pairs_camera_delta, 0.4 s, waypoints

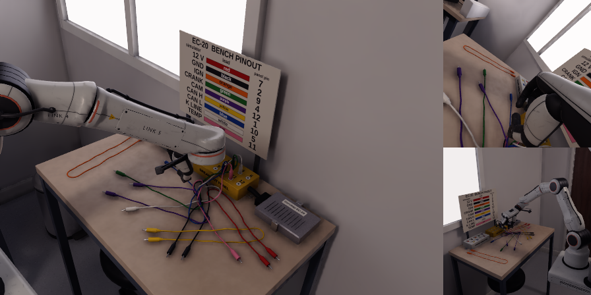R -127 68 1107, -6 63 77, -44 -71 55, 4, tips 24 48 155, 25 86 157, 9 62 105, -14 57 94, -30 55 84. Base. Camera 778, 6 -82 -57

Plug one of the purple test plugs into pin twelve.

position x=-67 y=+4 z=+15 rotation rx=-13.5 ry=+4.6 rz=+20.1 grip=-1 thumb thumb_x=+0 thumb_y=+0 thumb_z=+0 index index_x=+0 index_y=+0 index_z=+0 middle middle_x=+0 middle_y=+0 middle_z=+1 ring ring_x=+0 ring_y=+0 ring_z=+0 little little_x=+0 little_y=+0 little_z=+0 | base forward=+0 left=+0 turn_left=+0.0
